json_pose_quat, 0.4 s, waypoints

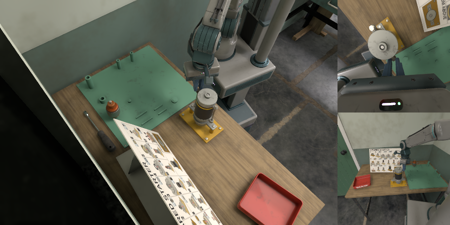R 355 268 182, 0 0 -100, 97 -24 0, 9. Camera 701 711 910, -24 -46 -86, -90 44 1
{"arm": {"position": [0.355, 0.268, 0.182], "rotation": [0.002, -0.789, -0.615, 0.000], "gripper": 0.009}}

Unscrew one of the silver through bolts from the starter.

{"arm": {"position": [0.359, 0.268, 0.183], "rotation": [0.002, -0.594, -0.804, 0.002], "gripper": 0.000}}
